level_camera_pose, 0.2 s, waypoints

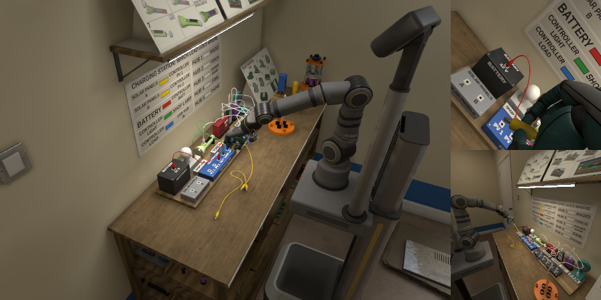R 31 751 1016, -1 100 5, -92 -3 39, 0, tips 16 29 90, 16 46 92, 5 38 53. Base. Camera 1002, 0 60 80, 100 0 0
R508688504499600505408497539000t500500500i500500500m500500500 B500500500

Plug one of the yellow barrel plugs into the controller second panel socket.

R505692511507597523408497540000t502522485i505478482
